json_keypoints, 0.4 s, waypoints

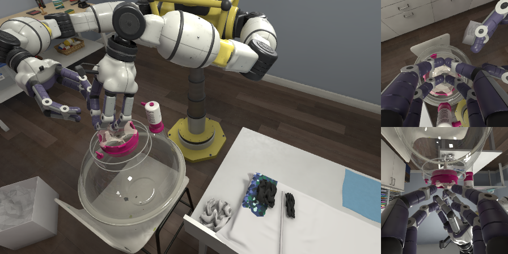R 899 -108 1158, 9 86 -50, -100 10 0, 40, tips 29 -33 234, 29 32 234, -29 32 234, -29 -33 235. L 922 12 1146, 40 -26 -88, -54 -84 0, 0, tips 29 11 234, 29 -12 234, -29 -12 234, -29 14 234. Camera 1269 477 1655, -62 -26 -74, -37 93 -2
{"right": {"points": [888.4, -211.4, 1218.2, 928.4, -111.1, 1157.8, 868.9, -105.2, 1158.0], "thumb": [29.5, -32.9, 234.4], "index": [29.5, 32.4, 234.4], "middle": [-29.5, 32.5, 234.4], "ring": [-29.5, -32.5, 234.6]}, "left": {"points": [874.1, 43.7, 1251.6, 916.9, 4.0, 1146.3, 927.8, 20.8, 1146.3], "thumb": [29.5, 10.7, 234.3], "index": [29.5, -12.0, 234.3], "middle": [-29.5, -12.0, 234.3], "ring": [-29.5, 14.4, 234.2]}}

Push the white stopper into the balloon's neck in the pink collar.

{"right": {"points": [888.2, -211.5, 1218.2, 928.3, -111.2, 1157.9, 868.7, -105.2, 1158.0], "thumb": [29.5, -33.0, 235.1], "index": [29.5, 33.2, 234.7], "middle": [-29.5, 33.3, 234.7], "ring": [-29.5, -32.9, 234.7]}, "left": {"points": [875.1, 43.1, 1230.2, 918.7, 3.2, 1125.3, 929.5, 20.0, 1125.3], "thumb": [29.5, 9.5, 233.4], "index": [29.5, -9.0, 233.8], "middle": [-29.5, -8.7, 233.0], "ring": [-29.5, 11.5, 233.3]}}
